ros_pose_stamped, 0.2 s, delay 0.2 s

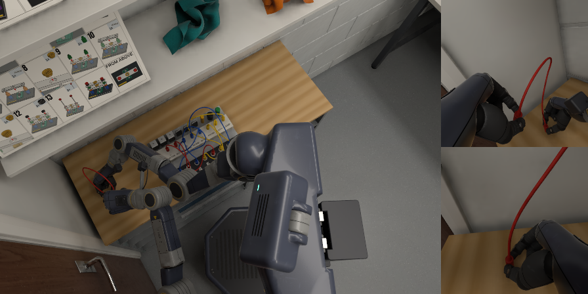R 604 -222 32, -8 64 -76, 99 15 2, 1, tips 16 35 124, 17 58 125, 7 45 63, -10 43 56, -22 42 51. L 530 -184 215, 32 -26 -91, -94 -18 -28, 2, tips 16 -35 124, 16 -58 125, 6 -45 63, -10 -42 56, -22 -41 51. Base. Camera 180 74 1444, -2 -32 -95, -100 4 1
right_pose: {position: {x: 0.6044, y: -0.2218, z: 0.0320}, orientation: {x: -0.609, y: -0.715, z: -0.231, w: 0.255}}
right_gripper: {position: 0.0012}
right_thumb: {thumb_x: 0.0155, thumb_y: 0.0354, thumb_z: 0.1239}
right_index: {index_x: 0.0166, index_y: 0.0585, index_z: 0.1251}
right_middle: {middle_x: 0.0068, middle_y: 0.0447, middle_z: 0.0629}
right_ring: {ring_x: -0.0099, ring_y: 0.0427, ring_z: 0.0560}
right_little: {little_x: -0.0217, little_y: 0.0416, little_z: 0.0510}
left_pose: {position: {x: 0.5299, y: -0.1840, z: 0.2150}, orientation: {x: -0.739, y: 0.639, z: -0.211, w: 0.007}}
left_gripper: {position: 0.0017}
left_thumb: {thumb_x: 0.0155, thumb_y: -0.0345, thumb_z: 0.1237}
left_index: {index_x: 0.0158, index_y: -0.0576, index_z: 0.1255}
left_middle: {middle_x: 0.0064, middle_y: -0.0449, middle_z: 0.0631}
left_ring: {ring_x: -0.0104, ring_y: -0.0421, ring_z: 0.0564}
left_little: {little_x: -0.0217, little_y: -0.0414, little_z: 0.0512}
base: {forward: 0.0000, left: 0.0000, turn_left: 0.000}

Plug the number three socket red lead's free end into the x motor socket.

right_pose: {position: {x: 0.6046, y: -0.2219, z: 0.0322}, orientation: {x: -0.610, y: -0.716, z: -0.229, w: 0.253}}
right_gripper: {position: 0.0000}
right_thumb: {thumb_x: 0.0165, thumb_y: 0.0414, thumb_z: 0.1229}
right_index: {index_x: 0.0166, index_y: 0.0515, index_z: 0.1231}
right_middle: {middle_x: 0.0068, middle_y: 0.0447, middle_z: 0.0631}
right_ring: {ring_x: -0.0100, ring_y: 0.0428, ring_z: 0.0556}
right_little: {little_x: -0.0213, little_y: 0.0415, little_z: 0.0516}
left_pose: {position: {x: 0.5797, y: -0.1651, z: 0.2704}, orientation: {x: -0.755, y: 0.600, z: -0.215, w: 0.150}}
left_gripper: {position: 0.0001}
left_thumb: {thumb_x: 0.0176, thumb_y: -0.0503, thumb_z: 0.1180}
left_index: {index_x: 0.0185, index_y: -0.0412, index_z: 0.1192}
left_middle: {middle_x: 0.0064, middle_y: -0.0450, middle_z: 0.0631}
left_ring: {ring_x: -0.0106, ring_y: -0.0424, ring_z: 0.0561}
left_little: {little_x: -0.0213, little_y: -0.0414, little_z: 0.0511}
base: {forward: 0.0000, left: -0.0001, turn_left: 0.001}
